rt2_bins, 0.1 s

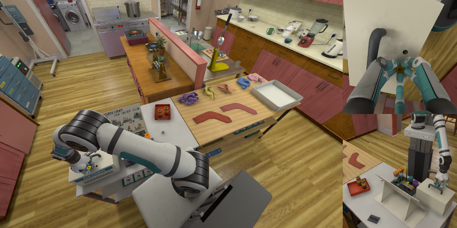R 529 397 173, 0 0 -100, -64 76 0, 19, tips 0 -17 146, 17 -5 146, 10 15 146, -10 15 146, -16 -6 146. Base. Camera 3 143 1018, 50 -40 -77, -62 -79 0

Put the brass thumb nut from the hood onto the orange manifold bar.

0 127 125 138 128 128 130 248 128 128 128 128 128 128 128 128 128 128 128 128 128 128 128 128 128 128
